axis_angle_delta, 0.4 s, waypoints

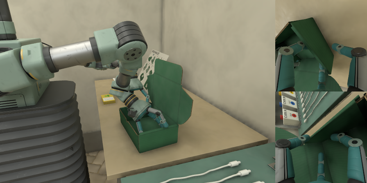R 531 -183 59, 54 -60 -59, -23 57 -79, 66, tips 0 -42 143, 36 17 144, -36 21 144. L 499 38 63, 3 -38 -93, -9 92 -38, 63, tips 0 41 143, 36 -15 142, -36 -17 143. Base. Camera 287 -734 441, 26 90 -34, 96 -28 -3

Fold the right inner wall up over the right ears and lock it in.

right position: -0.6 -0.1 -1.4; rotation: 0.26 0.92 0.28 10.6; gripper: 6.6; thumb: 0.0 0.6 -0.1; index: 0.9 -0.4 0.0; middle: 0.0 0.0 0.0
left position: 0.1 0.2 -0.1; rotation: 0.62 0.70 -0.37 0.3; gripper: 6.3; thumb: 0.0 0.0 0.0; index: 0.0 0.1 0.0; middle: 0.1 -0.2 0.0
base: 0.0 0.0 0.0
